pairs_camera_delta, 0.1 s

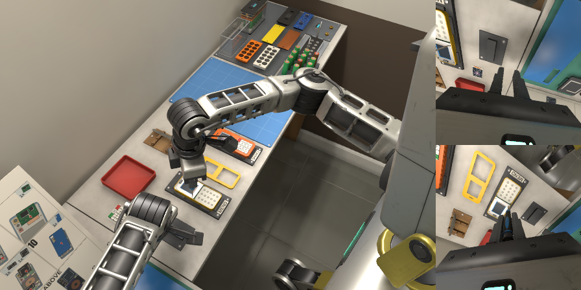R -61 79 762, -3 61 79, 24 77 -59, 16. L -139 207 717, -13 45 88, -47 75 -46, 20. Base. Camera 759, 3 -61 -79

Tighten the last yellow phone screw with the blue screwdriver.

R: position x=+0 y=+4 z=+6 rotation rx=-0.4 ry=+7.3 rz=+9.5 grip=-16 | L: position x=+0 y=+0 z=+0 | base forward=+0 left=+0 turn_left=+0.0
